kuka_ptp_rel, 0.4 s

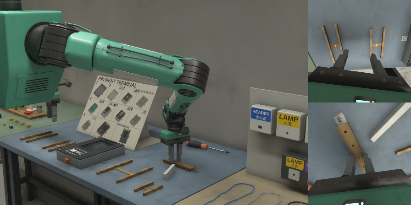R joints 71 51 -105 97 -107 62 -23, 542 -302 26, 0 0 -100, -96 26 0, 22. L joints 43 67 -72 133 60 -84 50, 365 287 121, 0 1 -100, -26 -97 -1, 60. Torso joints 784. Base. Camera -654 -1344 638, 70 68 -23, 70 -72 0

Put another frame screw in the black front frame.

R: PTP_REL {A1 0.08, A2 -0.07, A3 0.06, A4 -0.12, A5 0.21, A6 0.16, A7 -0.15}
R: GRIP(0.3)
